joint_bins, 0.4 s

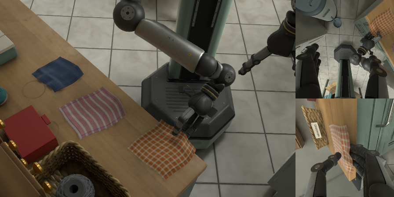R joints 48 22 -86 87 -21 -103 -44, 597 -166 814, 63 -60 -49, -34 35 -87, 18, tips 0 -18 145, 23 18 147, 0 17 147, -23 17 146. L joints 123 11 -119 89 -69 33 -104, 557 53 1080, 0 0 -100, 0 -100 0, 126, tips 0 76 145, 23 -74 147, 0 -74 147, -23 -74 147. Torso joints 757. Camera 1133 -310 1740, -58 4 -81, 0 100 5

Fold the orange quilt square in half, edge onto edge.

128 127 127 126 128 128 129 12 128 133 128 128 123 128 128 123 128 128 123 128 128 128 128 128 128 128 128 255 128 128 128 128 128 128 128 128 128 128 128 128 128
